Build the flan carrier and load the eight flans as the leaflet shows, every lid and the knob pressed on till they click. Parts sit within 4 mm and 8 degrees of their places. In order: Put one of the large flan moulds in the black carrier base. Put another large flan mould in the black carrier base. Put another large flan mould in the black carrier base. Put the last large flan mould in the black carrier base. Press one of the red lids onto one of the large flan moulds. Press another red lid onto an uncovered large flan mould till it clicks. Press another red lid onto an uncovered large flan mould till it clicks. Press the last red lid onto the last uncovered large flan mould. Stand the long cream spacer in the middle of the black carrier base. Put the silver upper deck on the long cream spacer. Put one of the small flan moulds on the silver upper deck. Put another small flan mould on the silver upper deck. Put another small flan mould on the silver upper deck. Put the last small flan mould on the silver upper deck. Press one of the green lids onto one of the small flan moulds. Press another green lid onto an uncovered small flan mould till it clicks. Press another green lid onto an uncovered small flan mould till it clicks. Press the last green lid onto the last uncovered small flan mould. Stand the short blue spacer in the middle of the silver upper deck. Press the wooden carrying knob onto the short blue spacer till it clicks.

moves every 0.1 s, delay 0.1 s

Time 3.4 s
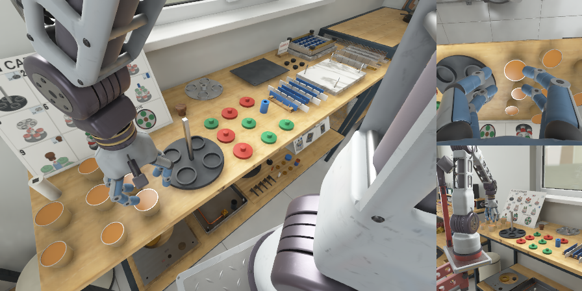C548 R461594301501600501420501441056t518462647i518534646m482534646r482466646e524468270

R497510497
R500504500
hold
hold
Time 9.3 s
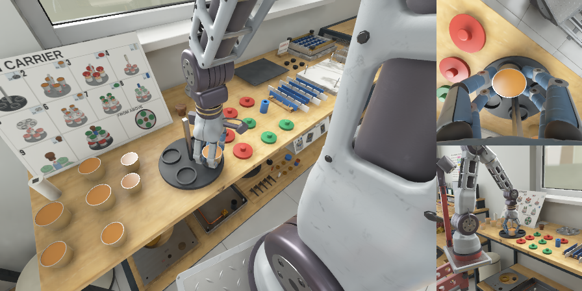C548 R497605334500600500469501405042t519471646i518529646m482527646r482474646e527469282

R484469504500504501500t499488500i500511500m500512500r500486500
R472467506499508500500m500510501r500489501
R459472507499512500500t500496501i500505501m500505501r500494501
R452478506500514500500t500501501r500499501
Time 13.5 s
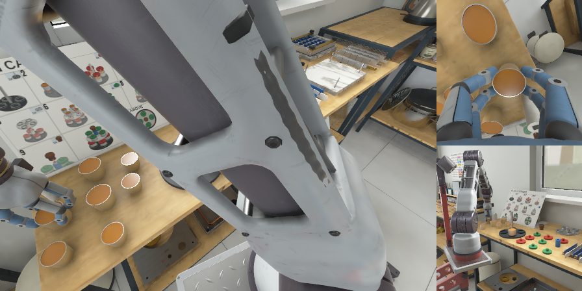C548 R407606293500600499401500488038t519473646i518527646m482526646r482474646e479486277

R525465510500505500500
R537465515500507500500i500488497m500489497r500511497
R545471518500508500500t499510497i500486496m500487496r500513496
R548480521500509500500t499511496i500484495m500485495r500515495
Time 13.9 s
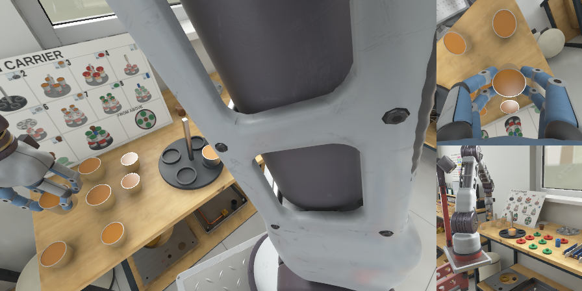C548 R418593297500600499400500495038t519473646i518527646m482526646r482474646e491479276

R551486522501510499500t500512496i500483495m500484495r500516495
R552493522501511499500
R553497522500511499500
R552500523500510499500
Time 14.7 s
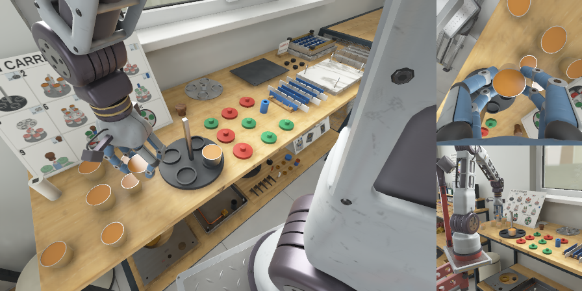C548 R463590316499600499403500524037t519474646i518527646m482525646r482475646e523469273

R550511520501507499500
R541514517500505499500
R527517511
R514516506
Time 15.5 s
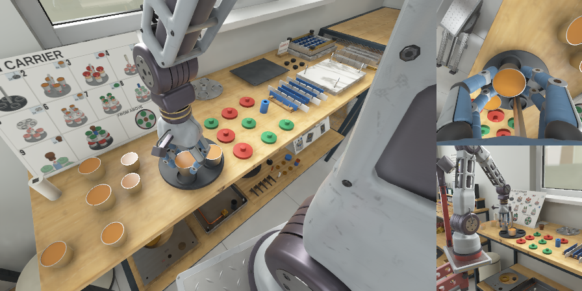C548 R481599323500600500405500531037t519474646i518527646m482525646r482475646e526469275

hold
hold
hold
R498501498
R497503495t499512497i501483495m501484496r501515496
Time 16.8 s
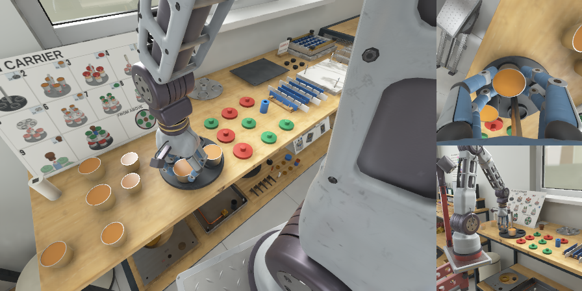C548 R479605321500600500405500531037t519473646i518526646m482525646r482475646e522470278

Ri501483495m501485496r501515496
Ri501483495m501485496r501515496
Ri501483495m501485496r501515496
Rt500506498i501491498m501492498r501508498
R500500500t501500500i500499500m500499500r500501500
Rt500499500i500501500m500501500r500499500
R500499500
Rt499499500i500501500m500501500r500499500
R500498500
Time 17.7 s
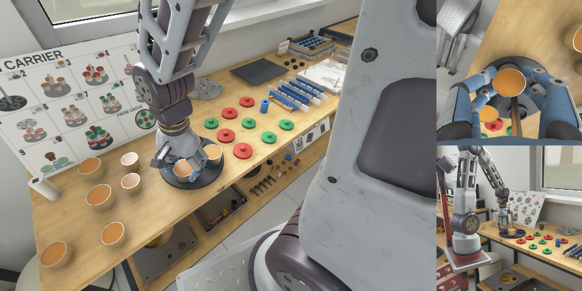C548 R479605321500600500405500531041t519471646i518529646m482527646r482473646e522469278

R499493500500501500500t500495500i500504500m500505500r500495500
R499483499500502500500t500490500i500510500m500511500r500489500
R493476496500504500500t500490500i500511500m500512500r500486500
R483474491500507500500t500494500i500507500m500508500r500491500
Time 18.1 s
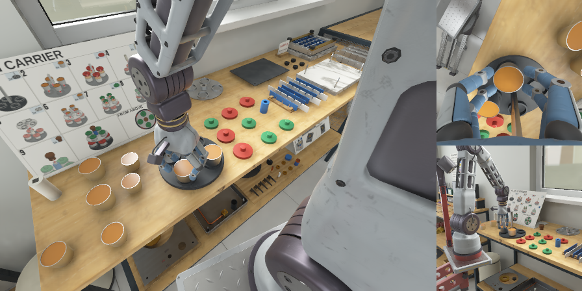C548 R479600321500600500406500533054t519464646i518535646m482534646r482466646e524469276

R471478486500511500500m500503500r500497500
R461484482500514500500r500501500
R454491480500516500500
R451496480500517500500
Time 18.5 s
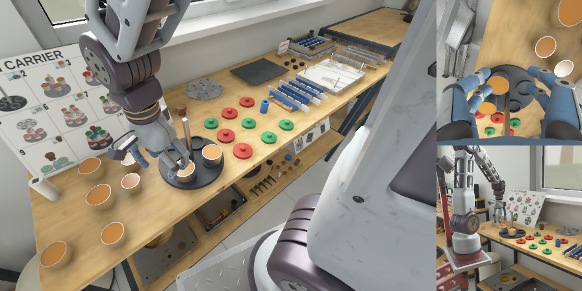C548 R466592315500600500412500548062t519461646i518539646m482539646r482460646e525468272

R450499481499517500500
R450502483499517501500
R450505484500516501500
R451510485500516501500
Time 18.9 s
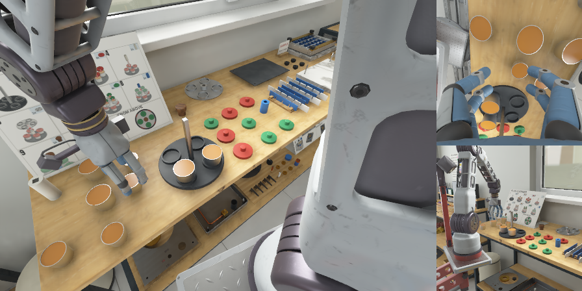C548 R443592307500600500428500569062t519461646i518539646m482539646r482461646e510471276

R458515488500513500500
R470519492499510501500
R483517495500506501500
R492511498500503501500
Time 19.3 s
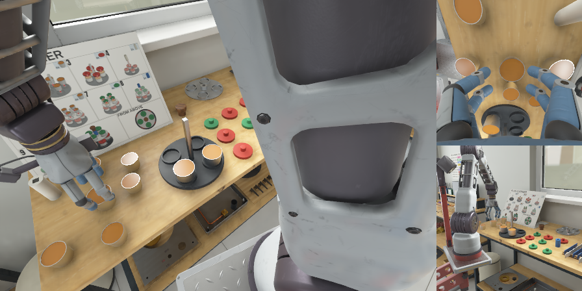C548 R431598303501600500439501579062t519461646i518539646m482539646r482461646e500475277

R498505499
R500502501
hold
R500501500
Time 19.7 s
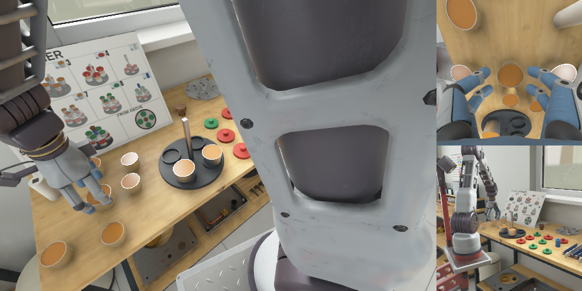C548 R430601303500600500440500580062t519461646i518539646m482539646r482461646e497476278

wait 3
R501508502t500503500i500497500m500497500r500503500
R501515503t500507500i500493500m500493500r500507500
R501518503499500500500t500510500i500490500m500490500r500510500
R500514501t500511500i500489500m500489500r500511500
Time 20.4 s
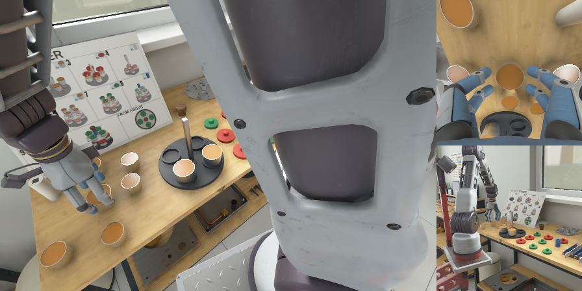C548 R430604304500600500440500580057t519464646i518537646m482537646r482463646e495477279

R500509500t500511500i500489500m500489500r500512500
Rt500501500i500496500m500496500r500504500
Rt500503499i500494499m500494499r500505499
Rt500508497i500487496m500487496r500512496
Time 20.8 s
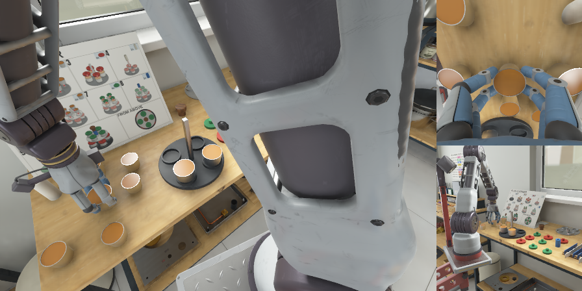C548 R430607304500600499440501580039t519473647i518528647m482528647r482473647e493478280

Ri500488496m500488496r500511496
Rt500507498i500489497
Rm500490497
R501494500
R501484501500502500500
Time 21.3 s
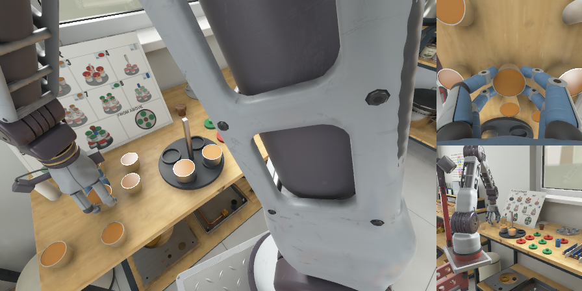C548 R430608304500600499440501580037t519474646i518526646m482526646r482474646e493478280

R505473507500506500500
R512466516500510500500
R521466525500513500500t499508498i500488497m500488497r500513497
R529473532501515500500t499510497i500486496m500486496r500515496
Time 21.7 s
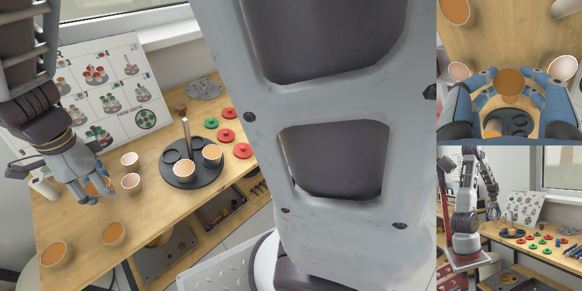C548 R433597308500600499448500585037t519474646i518526646m482526646r482474646e503474279

R535482535501517499500t500511496i500484495m500484495r500517495
R538489536500518499500
R540495536500518500500t500511497r500516495
R542500536500517500500
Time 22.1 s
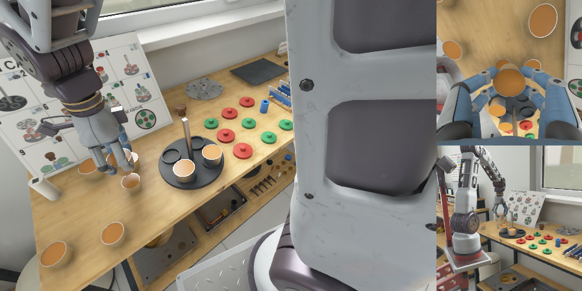C548 R445590320500600500466500594036t519474645i518526646m482526646r482474646e511472280

R541505534501516499500
R540511532501515499500
R533516525501513499500
R521519516500509499500
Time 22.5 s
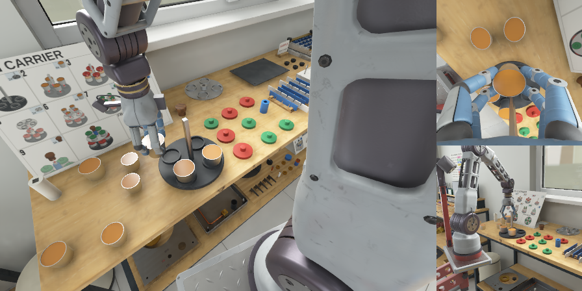C548 R464593335500600500491500600036t519474646i518526646m482526646r482474646e517471284

R510517507
R503511502500501500500
R501505501
R500503500
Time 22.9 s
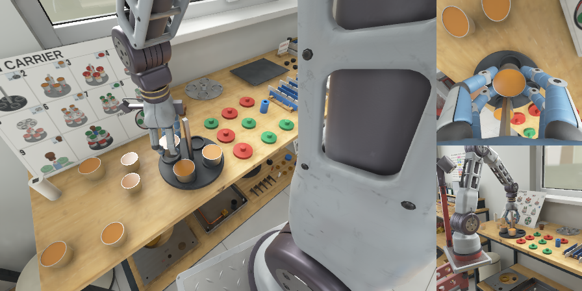C548 R468598338500600499497501600036t519474646i518526646m482526646r482474646e516472287

R500501500501500500500
hold
hold
hold
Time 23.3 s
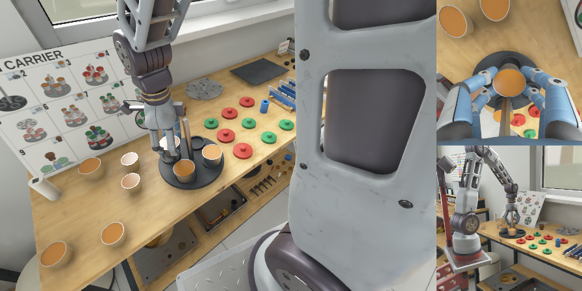C548 R468599338500600500497500600036t519474646i518526646m482526646r482474646e515472287

R497501501
R495503502
R494505502
R496505501
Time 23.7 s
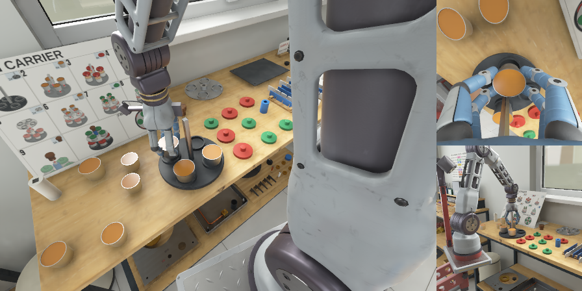C548 R466600338500600500497500600036t519474646i518526646m482526646r482474646e514473288

R497507500
R499508500
R500510500
R500509500
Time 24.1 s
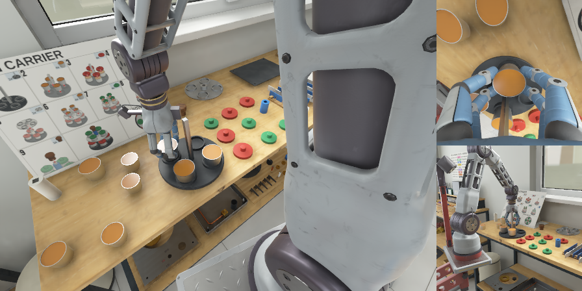C548 R466603339500600500497500600036t519474646i518526646m482526646r482474646e512474289

R500506500
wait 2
Rt500505499i500492498m500492498r500508498
R500500500t500501500i500499500m500499500r500501500
R500499500t500499500i500501500m500501500r500499500
hold
R500498500t500499500i500501500m500501500r500499500
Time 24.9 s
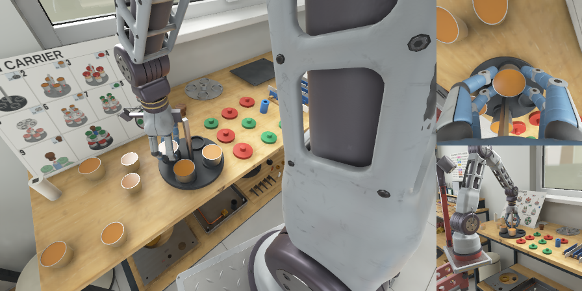C548 R466605339500600500497500600039t519473646i518528646m482527646r482472646e511474291

R500497500t500499500
R499489500500501500500t500495500i500505500m500505500r500495500
R496481500500503500500t500490500i500510500m500510500r500490500
R485475498500506500500t499489500i500511500m500512500r500487500
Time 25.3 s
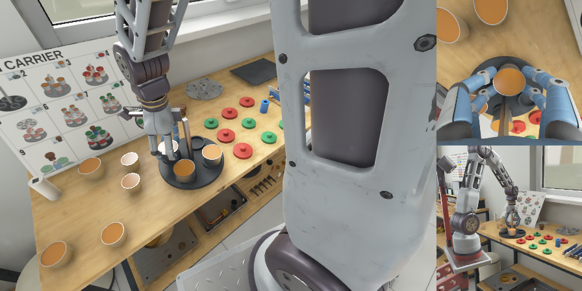C548 R466603339500600500497500600043t519471646i518529646m482529646r482471646e512474290

R472478497500509500500t499494500i500507500m500507500r500492500
R460484492500513500500i500503501r500497501
R454491488500516500500
R450497484499517500500
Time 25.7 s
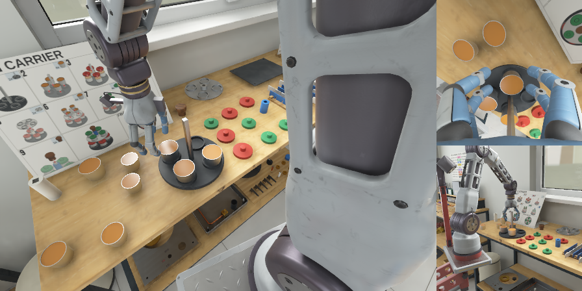C548 R453594337500600500513500599062t518461646i518539646m482539646r482460646e509474287

R450501483499517500500m500500501r500501500
R451503481500517500500
R452505480500517501500
R452507482500516501500
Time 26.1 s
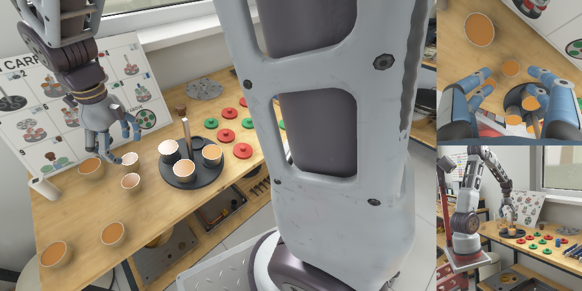C548 R433594330501600500536500593062t518461646i518539647m482539647r482461647e497478288

R454509484500514501500
R464511489500511501500
R476512493500508501500
R488510498
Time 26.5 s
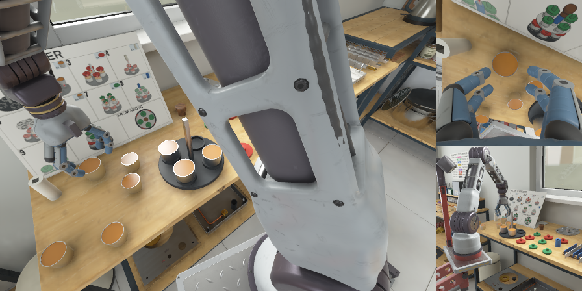C548 R418597324500600500551500586062t518461646i518539647m482539647r482461647e488483288

R495507499
R500503500
R501502500
hold
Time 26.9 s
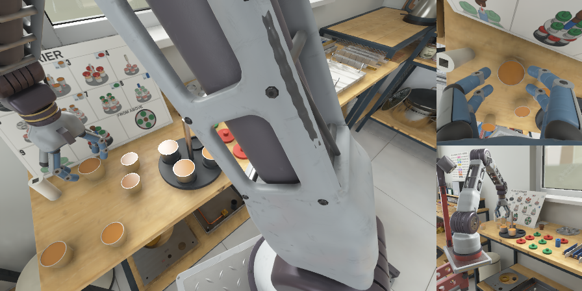C548 R415601324500600500554500584062t518461646i518539647m482539647r482461647e485485289

hold
hold
R499508502t500503501i500496500m500496500r500504500
R499515505t500507501i500493500m500493500r500507500
R499519505t500510501i500490500m500490500r500510500
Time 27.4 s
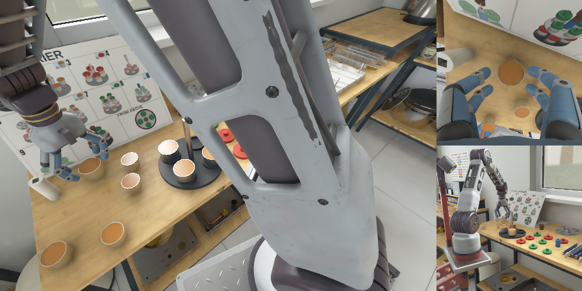C548 R415601324500600500554500584061t518462646i518539647m482539647r482461647e484485289

R500514502t500511500i500489500m500489500r500511500
R500509500t500511500i500488500m500488500r500512500
Rt500502499i500498499m500498499r500502499
Rt500504498i500494498m500494498r500505498
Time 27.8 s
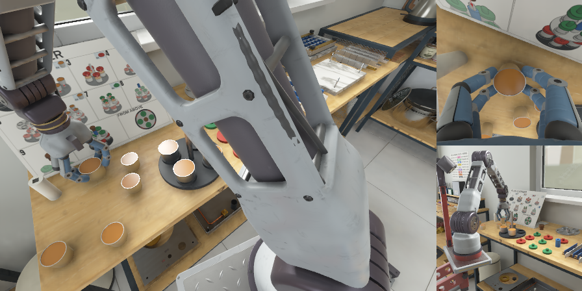C548 R415607325500600500554500584039t518473648i518528647m482528647r482473647e482487291

Rt500508497i500488496m500488496r500510497
Rt500511497i500485496m500485496r500514496
Rm500486496
Rt500509498i500489497m500488497r500510497
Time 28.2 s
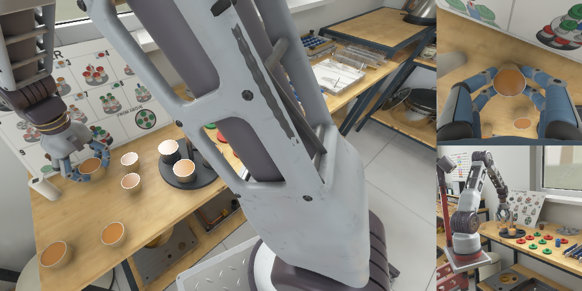C548 R415608325500600500554500584037t518474646i518527646m482527646r482474646e482487291

R501495500500501499500
R503486501500503499500
R510476505500506500500
R523471512500509500500
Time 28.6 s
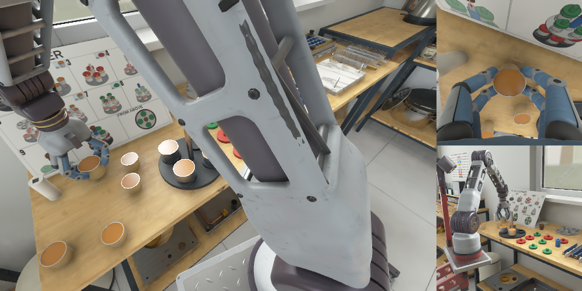C548 R415604325500600500556500583037t519474646i518527646m482526646r482474646e483487291

R535471518500512500500t500510497i500486496m500486496r500512497
R541475520500514500500t500511496i500484495m500484495r500514495
R544479521500516500500t500513496i500482495m500482495r500516495
R546483522500517500500
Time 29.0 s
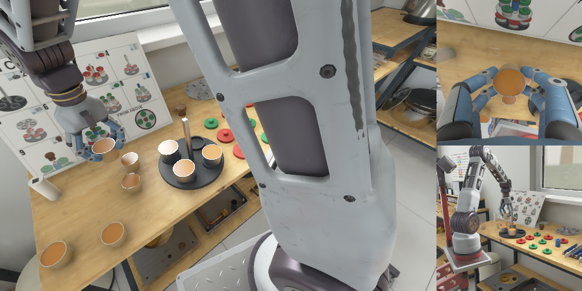C548 R432593333500600500572500569036t519474646i518527646m482526646r482475646e498478289

R548486521500517500500
R549489520500517499500
R550492519500517499500
R550496518500517499500
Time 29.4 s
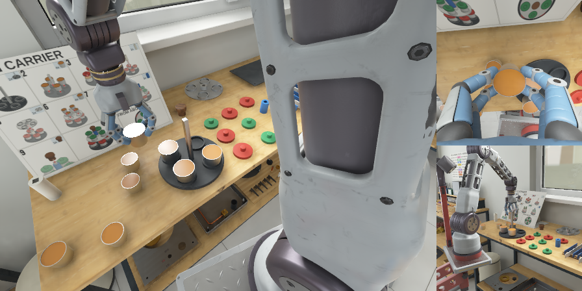C548 R452588341500600500586501550036t519474646i518526646m482526646r482475646e510474288

R551499516500517500500
R551503515500516500500
R550507514501515499500
R547514511501514499500
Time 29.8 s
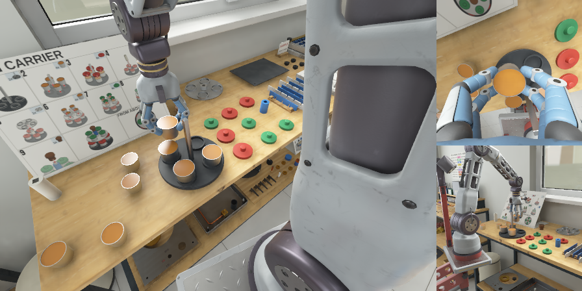C548 R470588347499600499595501532036t519474646i518526646m482526646r482475646e518472287

R538519508500511499500
R524523505500508499500
R511520502500505499500
R504513500
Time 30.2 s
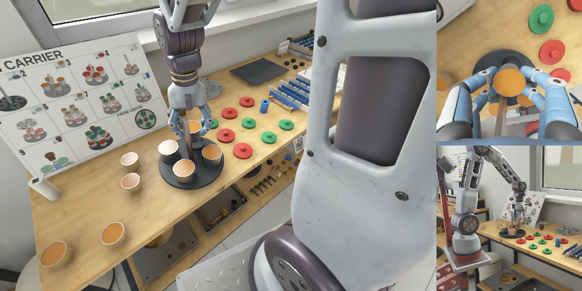C548 R483597349500600500599500517036t519474646i518526646m482526646r482475646e521472289

R500506500
hold
hold
R500500500
